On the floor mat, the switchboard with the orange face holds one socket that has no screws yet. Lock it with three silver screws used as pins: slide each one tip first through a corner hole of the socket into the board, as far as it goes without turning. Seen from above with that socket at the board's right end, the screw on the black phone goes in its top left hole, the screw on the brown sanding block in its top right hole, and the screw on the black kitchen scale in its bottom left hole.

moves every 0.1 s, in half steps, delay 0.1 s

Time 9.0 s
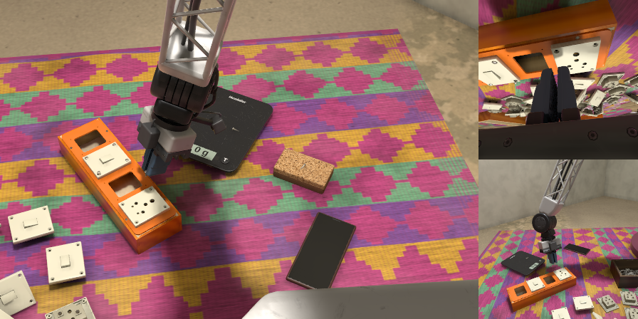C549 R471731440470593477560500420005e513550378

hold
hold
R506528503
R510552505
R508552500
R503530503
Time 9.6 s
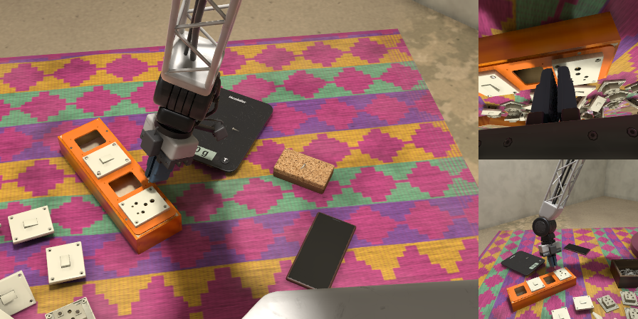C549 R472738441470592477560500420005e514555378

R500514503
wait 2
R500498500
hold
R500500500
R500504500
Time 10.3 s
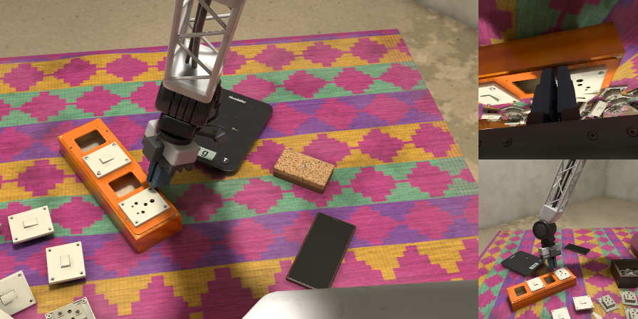C549 R472741441470593477560500420005e514559379

R500506500
R500508500
R500506500
hold
hold
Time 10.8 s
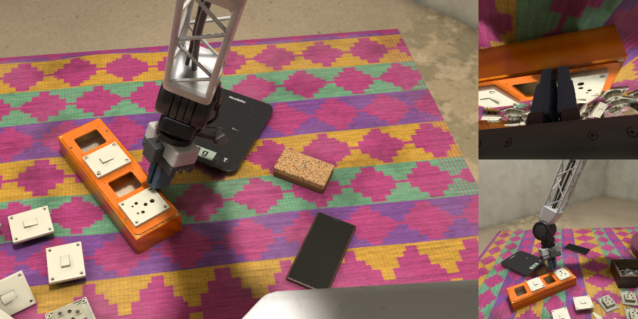C549 R472742441470593477560500420005e514560379

R499504499
R499508499
R499510499
R500510500
hold
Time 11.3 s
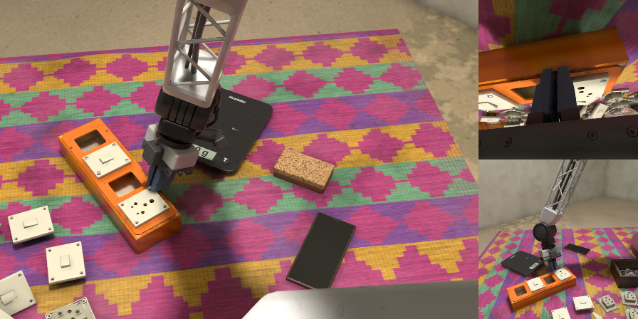C549 R472743441470592477560500420005e514562379

hold
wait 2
R499504499
R499500499
R500496500
hold
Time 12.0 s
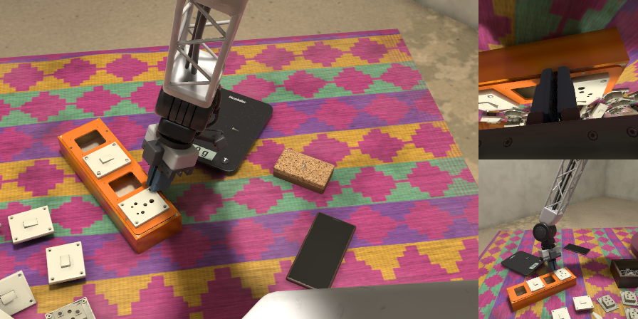C549 R472743441470592477560500420005e514562379

R501498501
R503504500
R503508500
hold
hold
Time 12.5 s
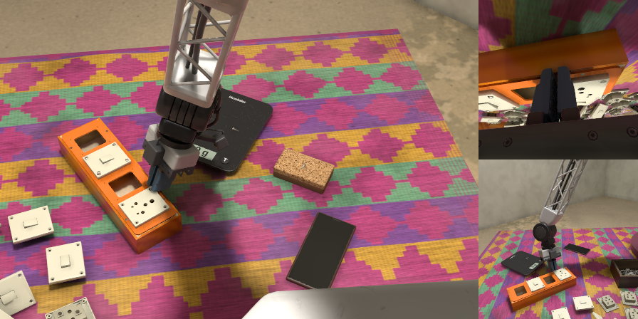C549 R472744441470593477560500420005e514562379

hold
R500500500500498500510
hold
R500500500500500500500
hold
hold
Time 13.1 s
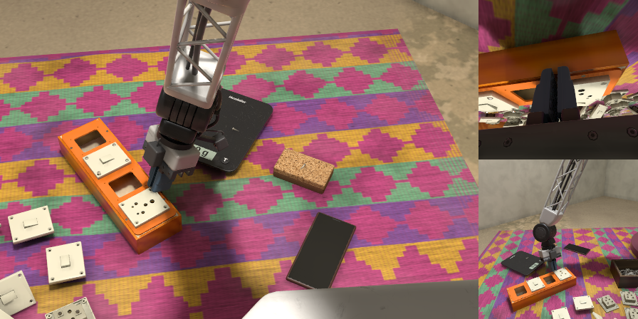C549 R472744441470593477560500420005e514562379

hold
R499496501
R499488501
R517476507503496494505
R547464517505486485500e511456506
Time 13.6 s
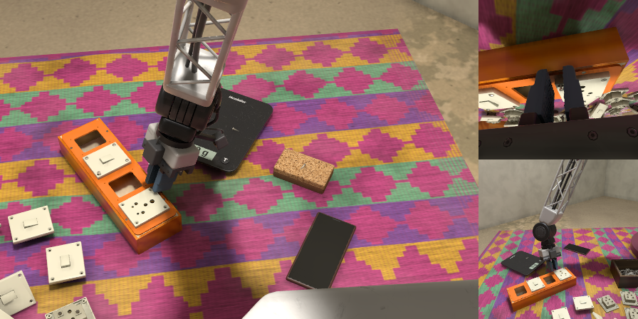C549 R472742441470593477561500420015e514561379

R579466525508482479512
R602476535510482478500
R616488536509486481505
R618494539509488483500
R620502537509490486506e557496513
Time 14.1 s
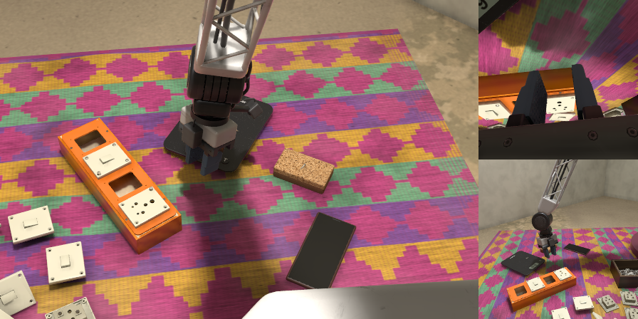C549 R496736449488598482570495429032e521552383

R618506539511492488500e560504510
R619510536510492491503e565506509
R618510539512492492500e565508509
R617514537513494494500e566514508
R616520536514494495500e566520505
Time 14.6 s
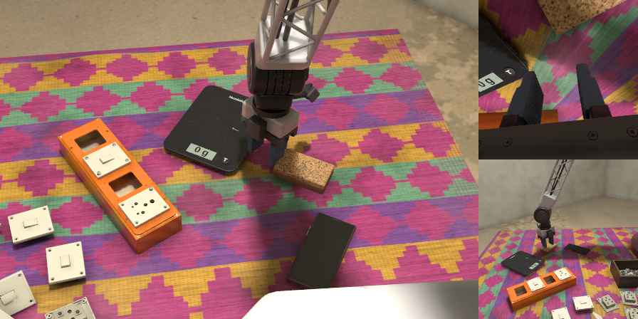C549 R526738459498600491575496434041e537552386

R600524531513492496500e558524502
R572526524513490496500
R540520515
R517512504
R503502500501498499500
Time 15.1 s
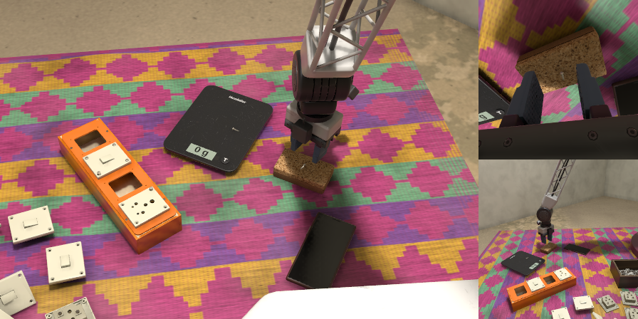C549 R545743465500600500579500439041e549558387

hold
hold
hold
R500502500
R501508501500500500480
R506522503500498500500
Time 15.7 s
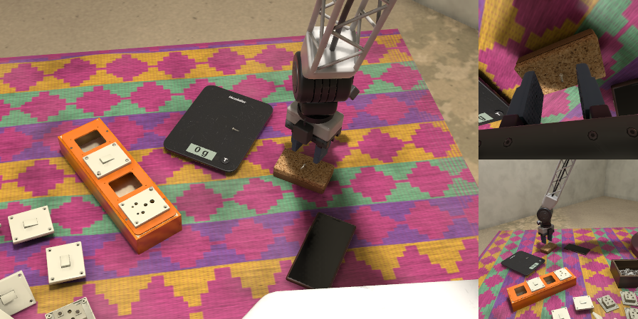C549 R545744465501600501579500439041e549558387

R507530502
R504528502500498500500
R501520501
R500514500
R501508499
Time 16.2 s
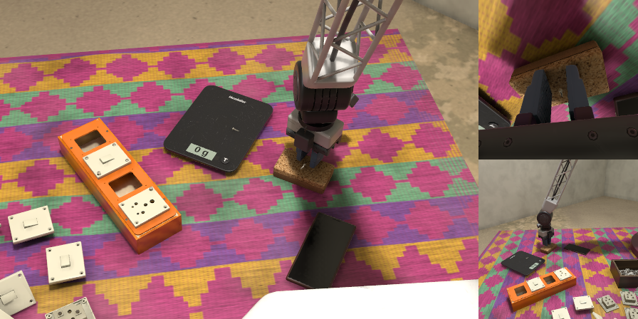C549 R546750466501600500580500440021e550564388

hold
R500500500
hold
hold
R499500501500500500480
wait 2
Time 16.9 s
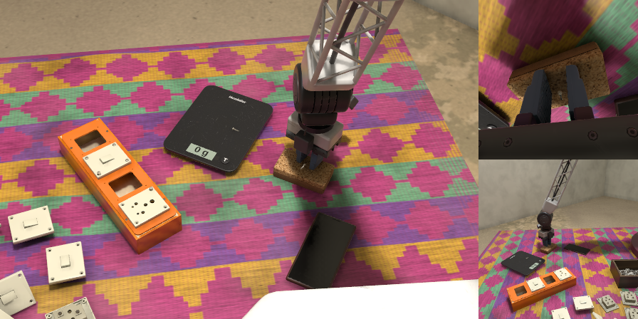C549 R546750466501600501580500440019e550565388

hold
hold
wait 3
R499490496497512500500
R496480493492524500500
R487472485485544498500e491478502
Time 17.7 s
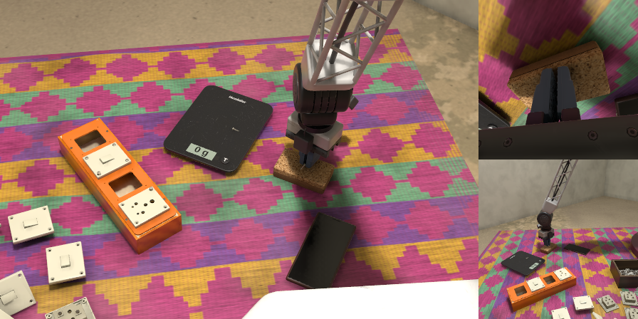C549 R546750465501600500578499438005e550564388

R477472475479560498500
R468474467476568495500
R462474467474570492500
R457476464472570490500
R454478461471570491500e478490509
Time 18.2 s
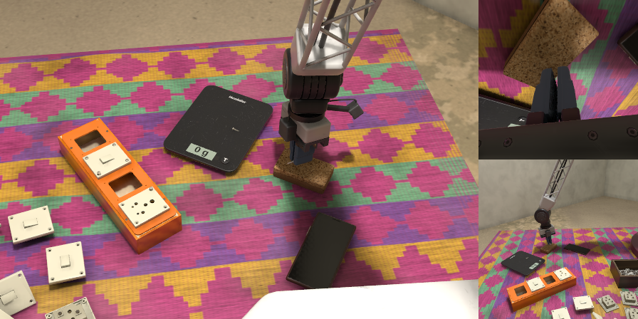C549 R540743459500598482538483409005e546558390

R450482456471568491500e481496506
R447480459469568490500e483496508
R445480460467568490500
R444482459465566491500
R441484456464566490500
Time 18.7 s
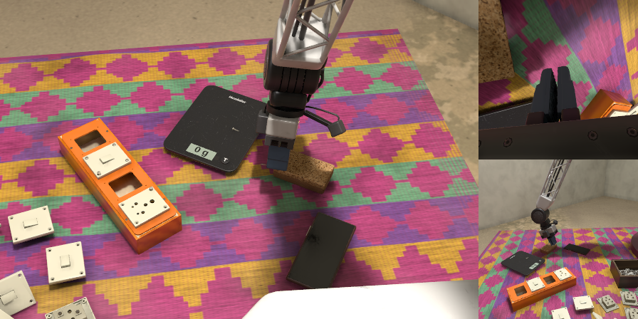C549 R527737449491591459477458412005e541556392

R440482460462564488500
R438480461461562487500
R437480463458562487500
R435484461455560486500e483514505
R435484464454556485500e484518503
